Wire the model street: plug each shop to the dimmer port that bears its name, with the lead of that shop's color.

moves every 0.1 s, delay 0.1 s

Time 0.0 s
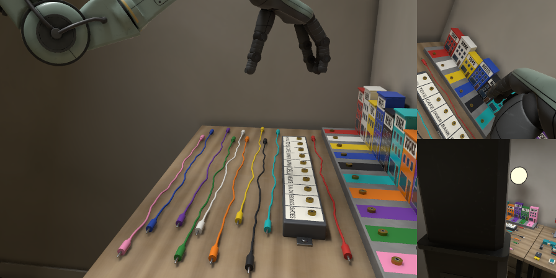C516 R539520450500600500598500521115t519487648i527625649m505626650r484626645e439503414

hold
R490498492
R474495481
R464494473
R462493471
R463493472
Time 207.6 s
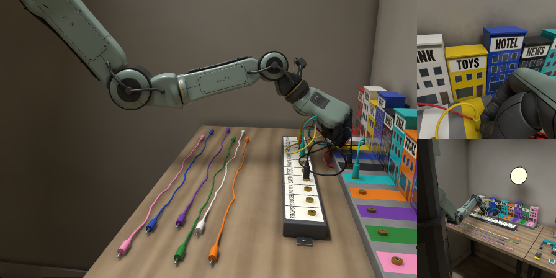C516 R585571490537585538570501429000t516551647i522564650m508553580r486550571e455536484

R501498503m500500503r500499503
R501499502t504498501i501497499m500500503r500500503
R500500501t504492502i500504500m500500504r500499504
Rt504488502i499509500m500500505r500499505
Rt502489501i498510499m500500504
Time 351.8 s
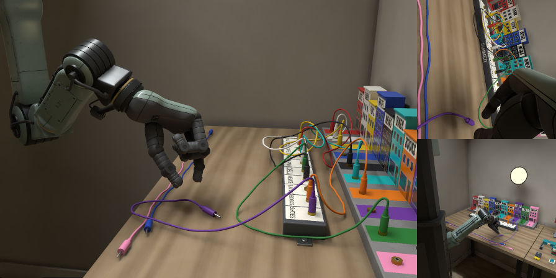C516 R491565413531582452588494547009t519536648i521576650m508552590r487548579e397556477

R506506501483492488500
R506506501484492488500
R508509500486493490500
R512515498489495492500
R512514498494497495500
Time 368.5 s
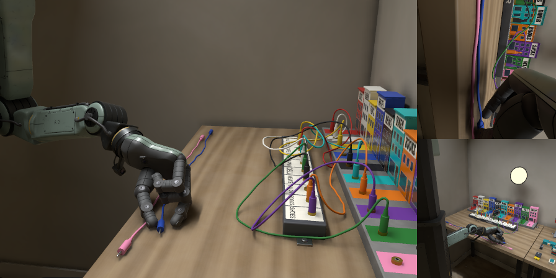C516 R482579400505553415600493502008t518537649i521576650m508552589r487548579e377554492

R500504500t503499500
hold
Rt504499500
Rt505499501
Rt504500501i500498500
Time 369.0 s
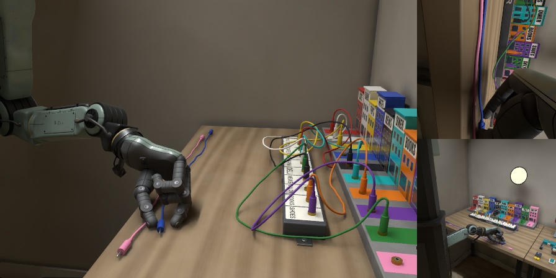C516 R482580400505553415600493502008t517537648i521576650m508552589r487548579e377554492

Rt503504500i501495500
Rt503505500
Rt503506500i501493500
Rt502505500i501492499
Rt502505500i501491499
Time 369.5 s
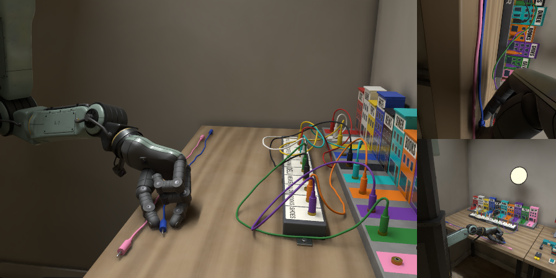C516 R482580400506553415600493502003t517540649i521574651m508552589r487548579e377554492

Rt502505500i501490499
Rt502505500i501490499
Rt502503499i501492498
Rt502508497i502488495m500500498r500501498
Rt503514495i503483493m500500496r500500496
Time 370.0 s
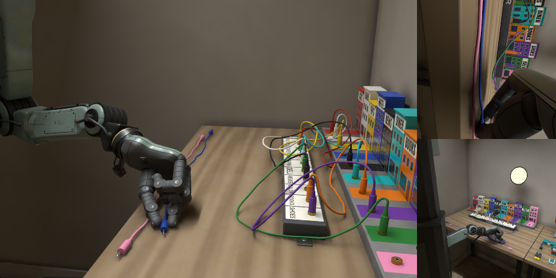C516 R482580400506553415600492502000t518543649i521569652m508552589r487548579e377554492

Rt503517494i503482492
R498503500i504480493m500500496r500500496
R499496500t502514495m500500496r500500497
R501487501m500500496r500500497
R507473505505502499500t502512496i501483494m500500496r500501497
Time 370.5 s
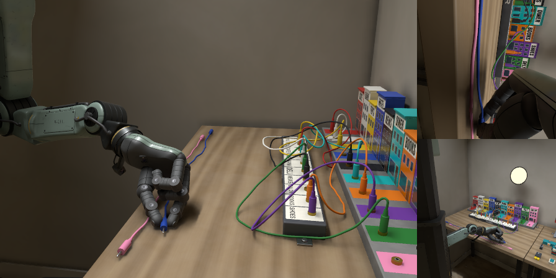C516 R482578400505553415600493502000t518545648i523569651m508553583r487548574e377554492

R514461510510505496500t502509498i500489496m500500496r500501497
R526458519514507494500t503511497i501487496r500501497
R538461527518509493500t503513496i502486495m500500497r500501497
R544468533520511493500t503515496i503485495m500501497
R546475535521511492500t503516495i503483494r500501498
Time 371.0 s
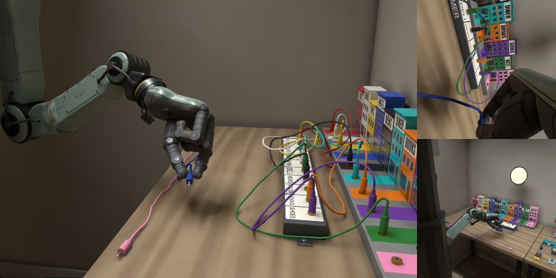C516 R495559410502572430598484487000t518544649i522568651m508553577r487550569e389556483

R546480535521510491500t503517495m500501499r500502499
R544484533521510491500
R543486532521511491500
R543488532521511491500
R543490533522510491500
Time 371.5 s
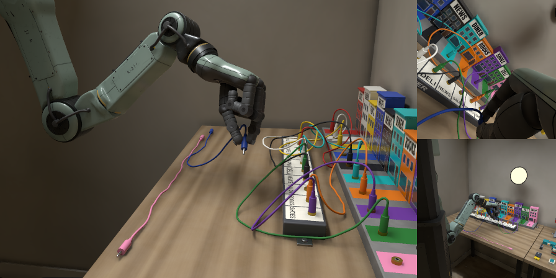C516 R521550430505593463589479459000t518544649i522568651m508554576r487552567e418553475

R542492533522510491500
R542493533521510491500
R543494533521510491500
R544495534521510491500
R545497535521511491500
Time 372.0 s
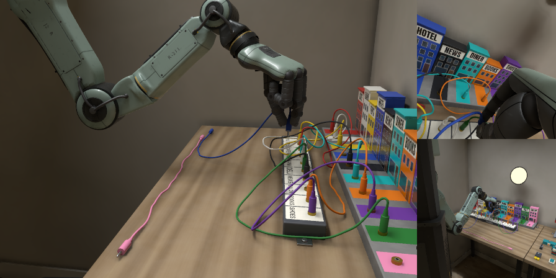C516 R546547450517598500575487435000t518544649i522568651m508554576r487552567e439545475

R546501535521511491500
R547506535520510491500
R547518524519509491500
R543532512517508492500
R528538503511506494500
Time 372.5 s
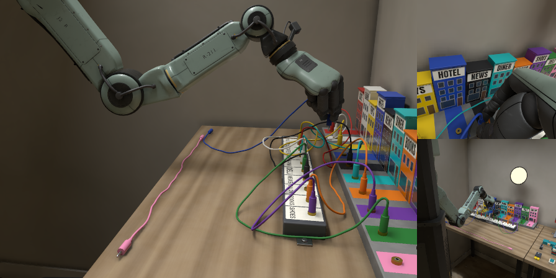C516 R572552468535588531560504420000t518544649i522568651m508554576r487552567e452537477

R512536500i503481493
R502523499
R499508499
Rt503514495i503483494
Rt502509497i502488496
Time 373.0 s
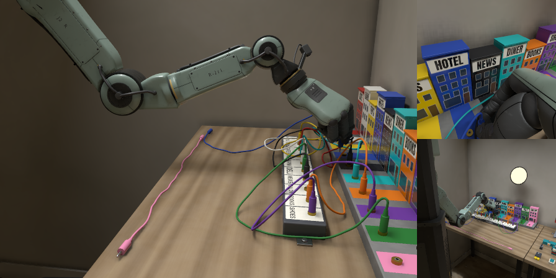C516 R578563469540585535557507418000t518544649i522568651m508554576r487552567e452537477

Rt502508498i502490497
Ri501490497
Rm500500501
Rr500499501
R503500502501500500500
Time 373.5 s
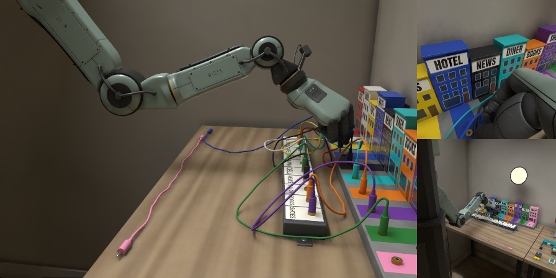C516 R578563468540585535557507418000t518543649i522568651m508554576r487552567e452538477

R509499509502500502500
R512499513
R509502509t502510497i502488496
R504504504t502512497i502486496r500500499
R501504502500500500500t502511497i502487496m500500499
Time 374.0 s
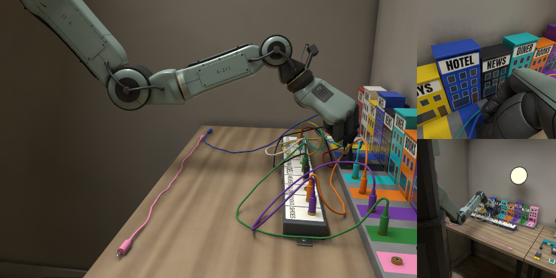C516 R582564472538585536557510418000t518543649i522568651m508554577r487551568e456535478

R500505501t502509498i502490497
R500505500i502489497
R499504500r500500501
Rt502510497m500500501
Rt502511497i502488496
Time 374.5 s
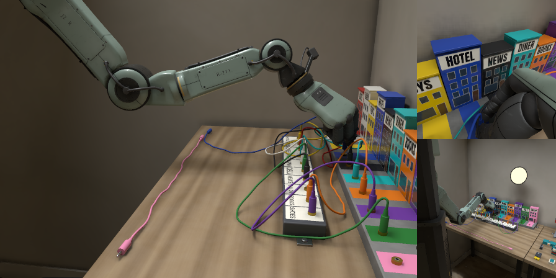C516 R582566473538585536557510418000t518543649i522567651m508554576r487551568e456535478

Ri502489496
hold
Rt502510497i501489497
R500502501t502513496i501486496
R500505501498500499500t502516495i502483494
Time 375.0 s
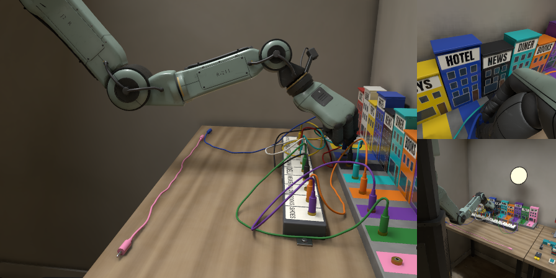C516 R582566473538585536557510418000t518543649i522568652m508554577r487551568e456535478

R500507501497500498500t502518494i503481493m500500499r500500499
R499509501t503522493i504478492
R500510501t503524491i504475490
Rt504527490i505473488
Rt504529488i503470486
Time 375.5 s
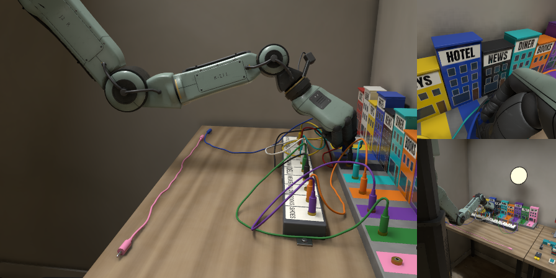C516 R582568473540585534557506418000t517545649i526565651m508554576r487551568e454536479

Rt508525490r500501500
hold
hold
R499501502t510515493i503478489
R500500499t509505498i501489495m500499504r500498504
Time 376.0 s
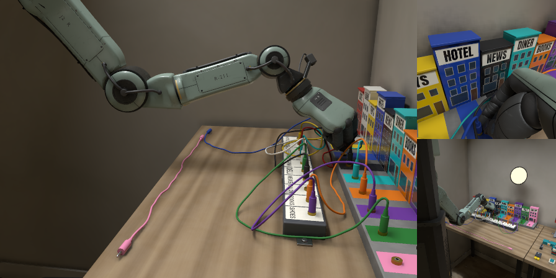C516 R582569472540585534556506418000t512556645i524560649m508554576r487552567e454536479

R500500499t508490503i499506500m500498509r500499506
R500500501499500500500t507483504i497514501m500499508r500496509
R501498504495500497500m500500509r500498508
R502495507492500494500t505489502i498509501m499501509r500499506
R502496506t504494501m499500504
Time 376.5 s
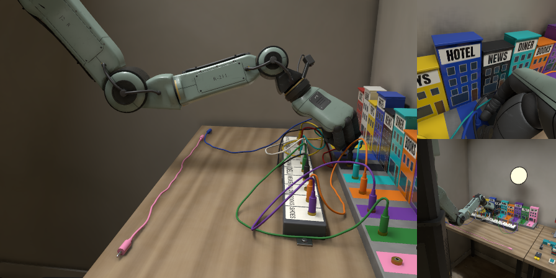C516 R583568472542586530557501418003t518540648i521572650m508552587r487548578e454536479

Rm500500501
Rt500499500
Rt499501500
Ri500501500
hold
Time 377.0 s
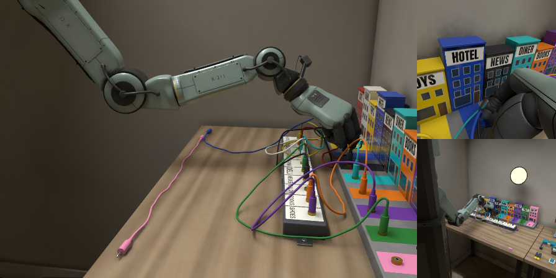C516 R583568473544585527557497418006t520537649i521574650m508552590r487549580e453537481

hold
R500499500t500503500i500497500
Rt500505500i500496500
R500499501t500505500i500495500
Rt500501500i501495500
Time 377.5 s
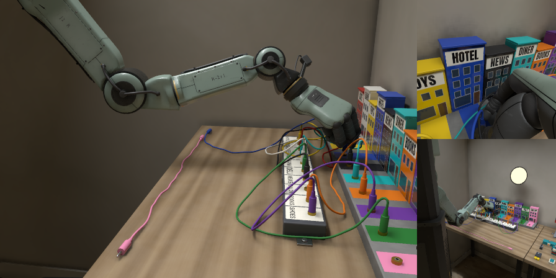C516 R583567473544585527557497418002t519541649i521571650m508552590r487549580e453537481

R500500500t500499500i500495500
R500501500t501507498i501494498m500500499
Rt502519494i503484494m500500496r500500497
R500501500t503529490i504476489r500500496
R500501500t503530489i505474488m500500496
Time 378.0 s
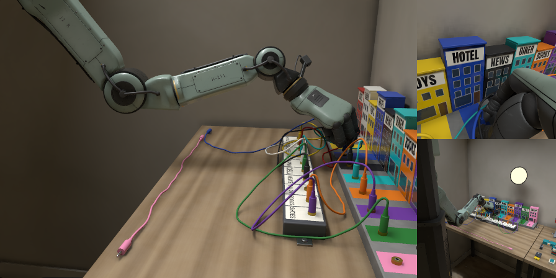C516 R583568473544585527557497418000t519542649i523568650m508552587r487549578e453537481

Rm500500496r500500497
R501502499499500499500m500500496r500500497
Rm500500496r500500497
Ri505474488m500500496r500501497
Rm500500496r500501497
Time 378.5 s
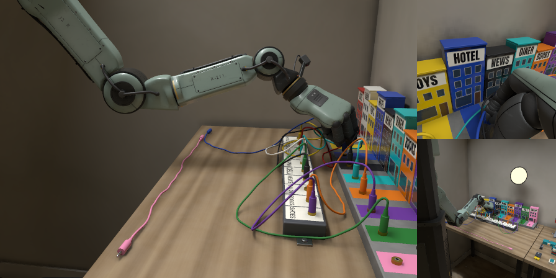C516 R583567474545585527557496418000t514544648i522567650m508553581r487549573e452537481

hold
Rm500501497r500501497
R500505498
R500508498
R500511498m500501499r500501498
R500514498
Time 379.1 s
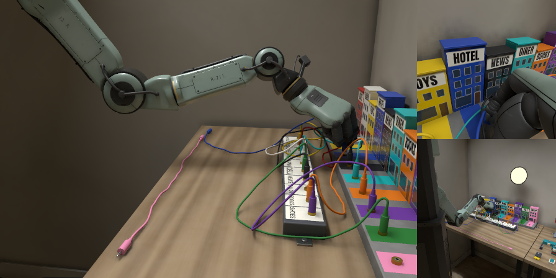C516 R583567474545585527557496418000t514544648i522567650m508554577r487551569e452537481

R499516498
R499518498
R500519499
R500515499
hold
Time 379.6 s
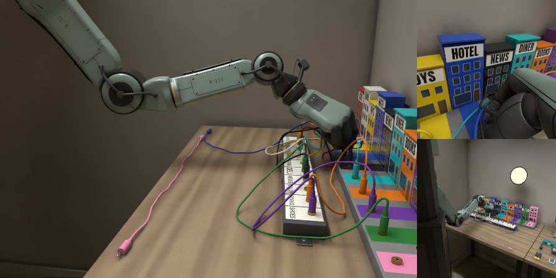C516 R583569473546585527557496418000t518543649i522567650m508555576r487551567e452538481

hold
hold
R501509499
R501504499
R501504499
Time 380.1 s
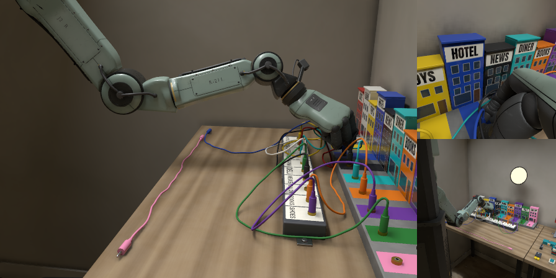C516 R583569473546585527557496418000t518543649i522567650m508555576r487551567e452538481

hold
R500504499
hold
hold
R500502499t503521492i503482493m500500502r500499503
R500499499t502506497i500497498m500497506r500498506
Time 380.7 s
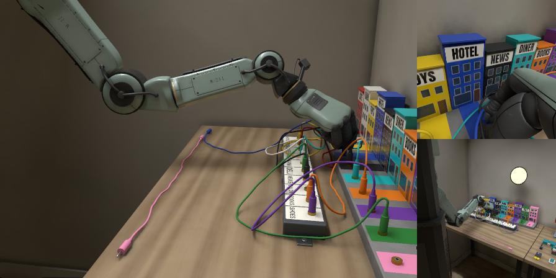C516 R583569473545585527557496418000t518543649i522567650m508555576r487551567e452538481

R496494497t501495499i499508500m500499508r500496509
R490486495t502494500i499510500m500499510r500497508
R484475495498497501500t502494501i499510501r500500507
R478470499496493503500t500496501i499505501m500499504r500501504
R474473512494490505500t500499500i500500501m500500502
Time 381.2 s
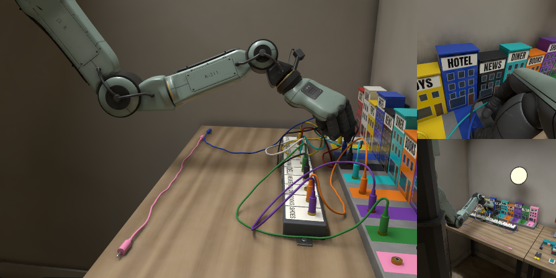C516 R577561472543586526559495420009t520536649i521577650m508553588r487548579e450539480

R473480523494489505500i500498500
R482489518496493504500
hold
hold
hold
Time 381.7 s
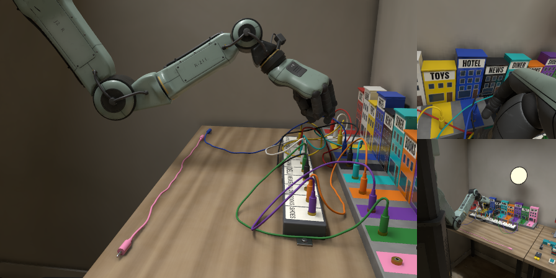C516 R568554478535590525569493428009t520536648i521576650m508553589r487548580e446541482

Ri500501500
Rt499495501i499508501
Rt499480503i498523503
R500500500t499464502i498538501
Rt501459498i500539497
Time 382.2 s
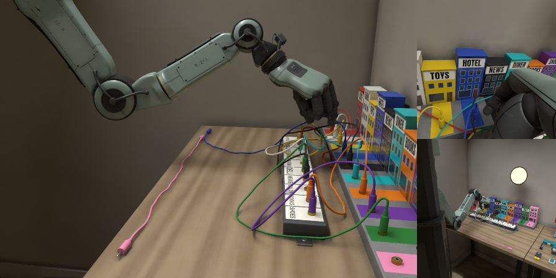C516 R568554478534590525569494428029t519524651i519592653m508553589r487548580e446541482

Rt501470496i501525495
hold
hold
hold
R492502507500499500500t500501500i500499500
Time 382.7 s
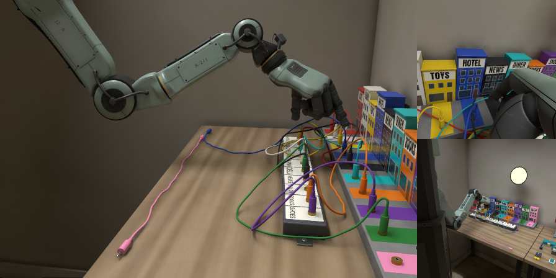C516 R568554478534590525569494428080t520487648i520620650m508553589r487548580e446541482

R484503515500498500500t500505501i500496500
R480504518500497500500t500508501i500494500
R481503517500497500500t500510501i500494499
R480504517500496500500t500510500
R479504519500495501500t500510500
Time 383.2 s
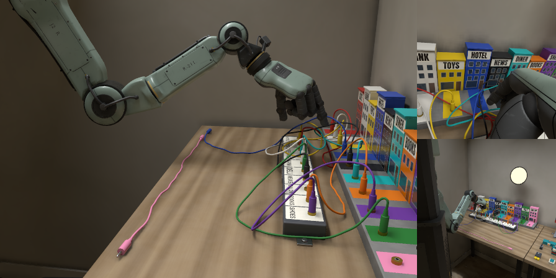C516 R559556486534590526572493431064t520497649i520609652m508553589r487548580e439545484

R478504520500495501500t500510500i500498499
R477504521500494501500t500509498i500494499
R477504520500493501500t500510492i499491495
R478504520500493501500t501511486i500490490
R478504519500494501500t502511482i501490485
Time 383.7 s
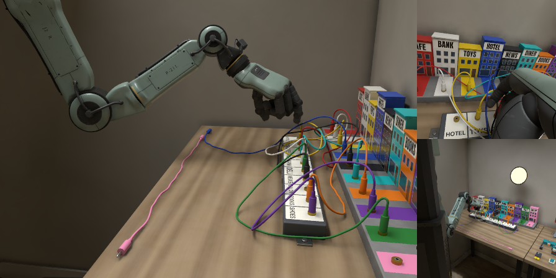C516 R547558498529591529579494439043t520514644i520600647m508553589r487548580e429549486

R478504520500493501500t501506488i502491485
R478504520500493500500t501506494i502491491
R477505520500493501500t501507498i502491496
R477504520500493501500t500510499i501490499
R478504520500493501500i501495500
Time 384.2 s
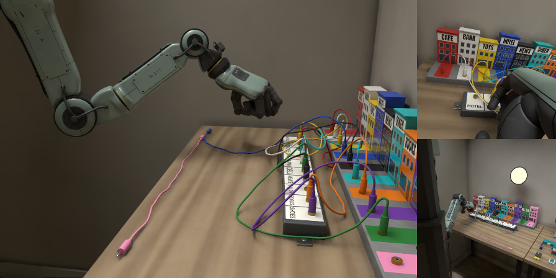C516 R534560509525591532586494450022t522527629i523584631m508553589r487548580e419553486

R478505520501493501500t500505500i501495500
R478505520501493501500t500505500i500496500
R478504520500493501500t501501498i501493497m500500499r500500499
R478505520500493501500t500496500i500499500m499500500r499500500
R478506519500493500500t500499500r500500501
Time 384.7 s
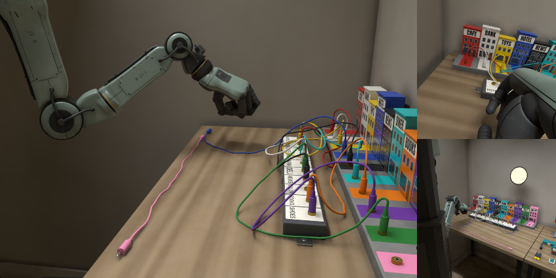C516 R521563521519592535592495462010t522535628i524575629m508553589r487548579e410555486

R478507520500493501500t500502500i500500501m500500501r500500501
R478507520500494501500t501513496i502489495m500500498r500500498
R478508519500494501500t500501500i500500501m500500501r500500499
R479509518500494501500t500501500i500501500m500500501
R481510518501495501500t500496502i499506502r500500501
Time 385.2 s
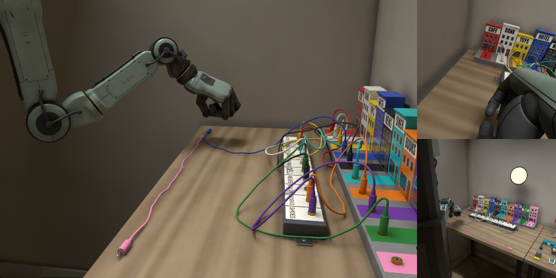C516 R509567532514592536596496473004t523539627i524572629m508552589r486548579e401556484

R484514515501497500500i499503501
R487518511500498500500t500499501
R489518509500498500500
R490517508
R494511505
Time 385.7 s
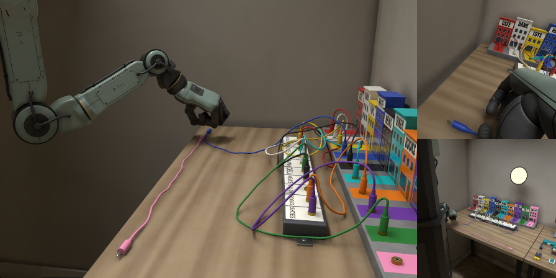C516 R501575539512592537598496478009t522537629i523576631m508553590r486548580e394556481

hold
hold
hold
R502503510
R504507520500502501500
R503510518
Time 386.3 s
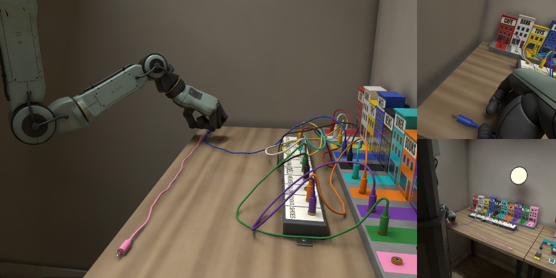C516 R500578542512592537598496478009t522537629i523576631m508553590r486548580e394556481

R502511512501501501500
R501512506501501500500
R501511503
R500507501
hold
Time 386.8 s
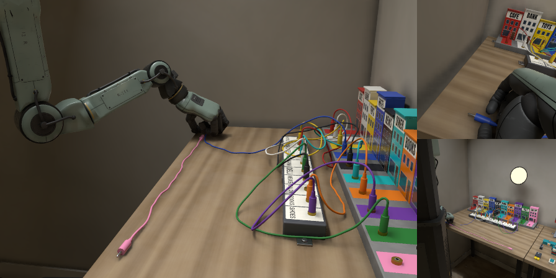C516 R502583548512592538597497476008t523537628i523576631m508553590r486548580e396556483

R500504500
hold
Rt499501501i500498500
Rt500504501i501495500
hold
Ri501495500
Rt499501501i500495500
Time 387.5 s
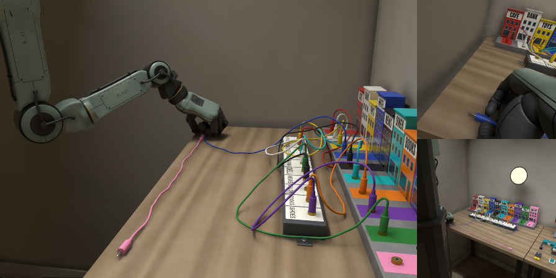C516 R501584548512592538597498476003t523540628i524573631m508553590r486548580e396556483

Ri500495500
Rt499502501i500495500
Rt499499501i500499500
Rt500502499i501497498m500500498r500500499
Rt500505497i501494496m500499496r500500496
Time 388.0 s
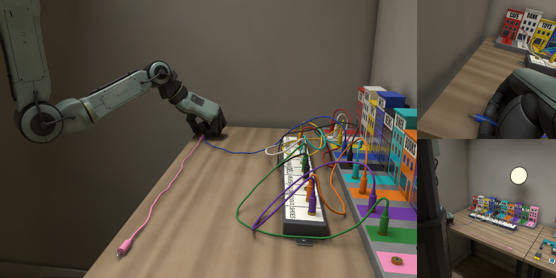C516 R501584548512592538597497476000t523541628i524567631m508552590r486548580e396556483

R500502500t500508497i501493496
R501495500t500507498m500500496r500500496
R502485499499500500500t500508498i502493497m500500496r500500497
R505472497493498500500t500505498i501495498m500500496r500500497
R509464494487497499500t500503499i500497499m500500496r500501497
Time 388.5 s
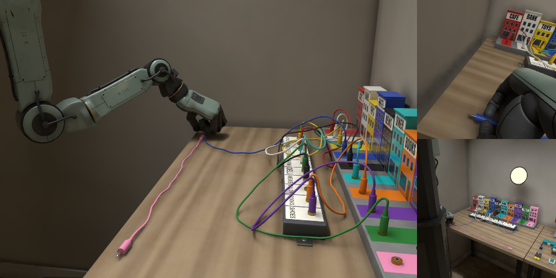C516 R502581548512592537597497476000t523542628i525566630m508552584r486549574e397556483

R517461490481496499500t500504498i500496498m500500496r500501497
R524463485477495499500i501495497m500500496r500501497
R529468482476495499500t501506498i501494497m500500497r500501497
R531476480476496499500t501507497m500501497r500501497
R532481479476496499500t501508497i501493497r500501498
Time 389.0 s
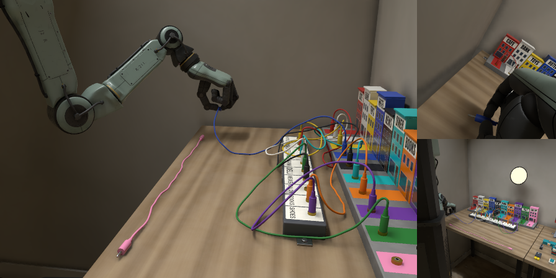C516 R512562540512599504598489486000t523542628i525566630m508552578r486550570e414553495

R533484478476495499500i501492496m500502499r500501499
R533487479476495499500t501509496i502491496m500501499
R533489479476495498500
R533490479476495498500
R533492479477495498500
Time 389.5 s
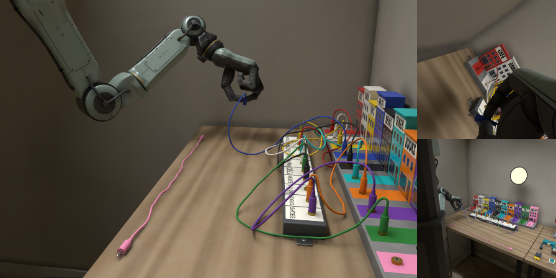C516 R530553526514591460599485501000t523542628i525566631m508554576r486551568e429547504

R534494478477495498500
R535495477476495498500
R537499477476495498500
R537505479477494498500
R535516484479494498500
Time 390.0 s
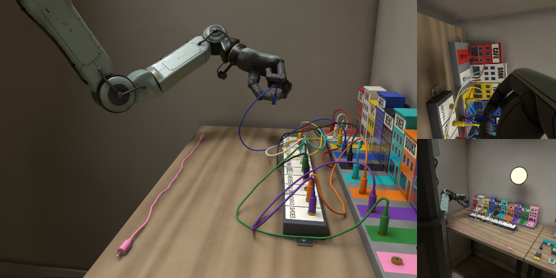C516 R550549511520564426598488516000t523542628i526566631m508554575r486551568e439542506

R531526490480495498500
R523532495486496498500
R512535498
R504526500499498499500
R501512500
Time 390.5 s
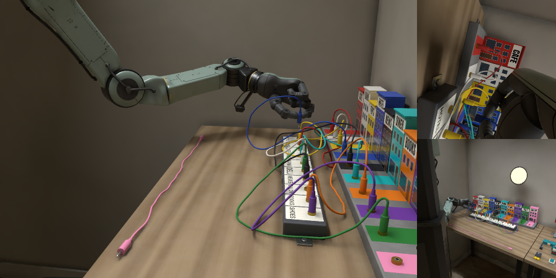C516 R564561505526539412597493525000t523542628i526566631m508554575r486551568e444539507

Rt502508496i501493496
Rt501505498i500495498
Ri500496498
Rm500500501
Rt501505498
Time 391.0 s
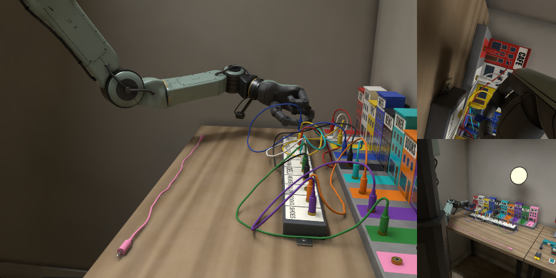C516 R565564505527539412596493526000t523542628i525566631m508554575r486551568e444539506

hold
R500500501499500500500t502506497i501495497m500500501r500500501
R500502501495500501500t501509496i501493496
R499504500493500502500t501509496
R499505500495500501500i501492496m500500499r500500499
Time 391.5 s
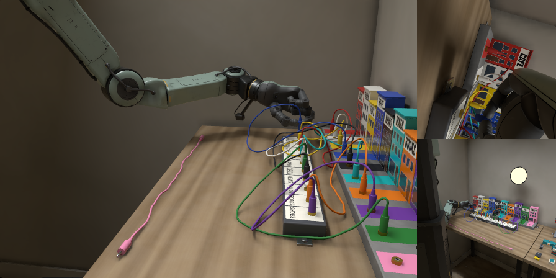C516 R565564505527535410596495527000t524542628i525566631m508554577r486551568e444539507

R500505500
R500504500
R500504500
R500503500
R500503500t502510496
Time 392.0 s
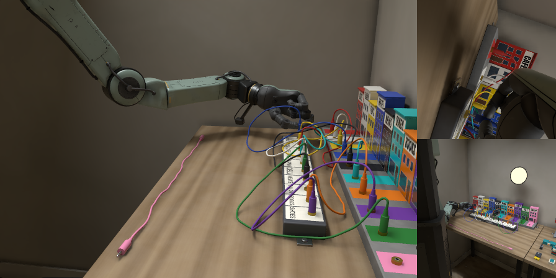C516 R565566505527532409596496527000t523542628i525566631m508554576r486551567e445538508

hold
hold
R500505500501500499500t503512494i502490494
R500508500501500497500t503516491i503485491
R500510500t504520489i504481488
